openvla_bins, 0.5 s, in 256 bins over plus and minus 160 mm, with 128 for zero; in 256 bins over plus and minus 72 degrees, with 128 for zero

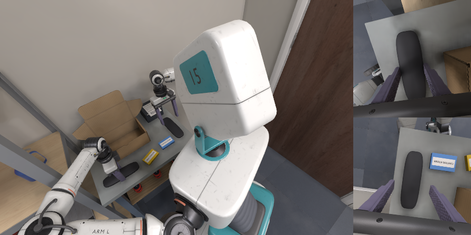R -41 5 942, 22 76 61, -81 49 -32, 88. L -279 279 813, 12 67 73, -51 -59 63, 57. Base. Camera 762, -12 -67 -73

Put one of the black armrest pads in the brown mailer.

128 128 128 128 128 128 175 127 112 114 128 128 128 98 128 128 128
